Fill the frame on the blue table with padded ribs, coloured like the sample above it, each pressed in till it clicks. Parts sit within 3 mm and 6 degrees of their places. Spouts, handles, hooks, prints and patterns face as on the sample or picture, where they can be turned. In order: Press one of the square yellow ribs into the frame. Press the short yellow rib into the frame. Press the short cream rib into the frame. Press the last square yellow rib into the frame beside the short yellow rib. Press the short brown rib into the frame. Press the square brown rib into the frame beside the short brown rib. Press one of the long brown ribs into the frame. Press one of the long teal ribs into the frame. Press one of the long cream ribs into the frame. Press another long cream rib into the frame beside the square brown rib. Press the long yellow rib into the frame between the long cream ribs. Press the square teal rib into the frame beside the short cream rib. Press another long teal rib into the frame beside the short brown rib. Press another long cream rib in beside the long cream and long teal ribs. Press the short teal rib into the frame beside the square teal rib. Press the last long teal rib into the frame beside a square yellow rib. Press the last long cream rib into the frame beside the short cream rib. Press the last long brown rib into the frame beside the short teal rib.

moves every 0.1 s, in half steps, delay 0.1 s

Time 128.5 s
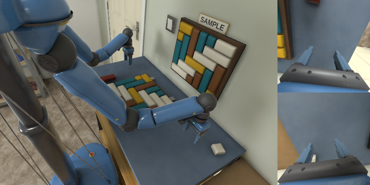C541 R575665361500600500454500589069e499630355 L486667533500600500453501588069e431632480

L473494547
L487498525
L495498509
hold
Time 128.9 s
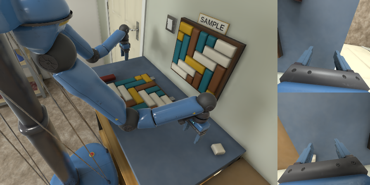C541 R575665361500600500454500589069e499630355 L479666544500600500454500589069e430630486

hold
L500500500
hold
hold
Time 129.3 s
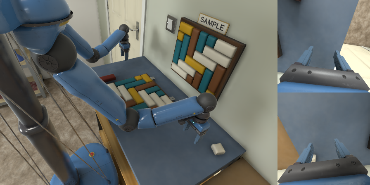C541 R575665361500600500454500589069e499630355 L479665544500600500454500589069e430630486

hold
hold
hold
hold
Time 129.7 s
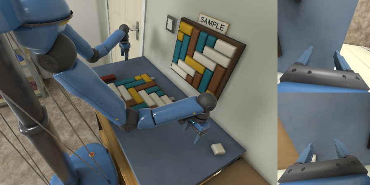C541 R575665361500600500454500589069e499630355 L479665545500600500454500589069e430630486

hold
hold
hold
hold
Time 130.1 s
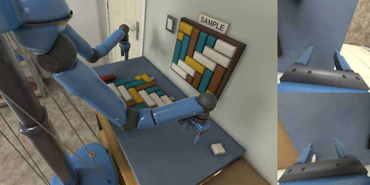C541 R575665361500600500454500589069e499630355 L479665545500600500454500589069e430630486

done
